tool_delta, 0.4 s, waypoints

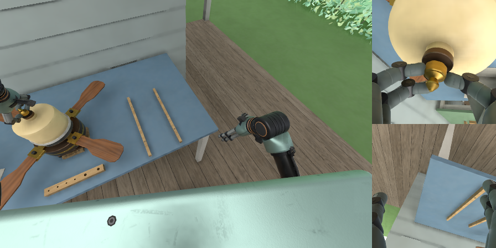R 215 579 322, -15 87 47, -71 23 -67, 126, tips 0 -75 146, 12 74 147, -12 74 147. L -677 501 345, -41 90 16, -2 17 -99, 16, tips 0 20 129, 12 -17 131, -12 -8 127. Base. Camera 800, 0 87 50, 100 0 0

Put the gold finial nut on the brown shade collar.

R500500500500500500500t500500500i500500500m500500500 L508497502535515580485t500492495i500513494m500500501 B500500500
